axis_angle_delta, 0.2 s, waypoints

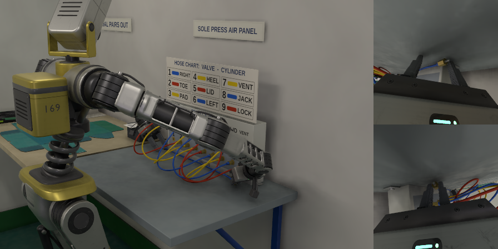R 555 -213 19, 22 77 -61, -96 27 0, 15. L 593 307 17, 25 -58 -78, 92 40 0, 63. Base. Camera -528 -1244 617, 61 75 -25, 77 -63 1

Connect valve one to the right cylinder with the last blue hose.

right position: 0.0 0.0 0.0; gripper: 0.0
left position: 0.0 0.1 0.0; rotation: 0.82 -0.18 0.54 0.2
base: 0.0 0.0 0.0
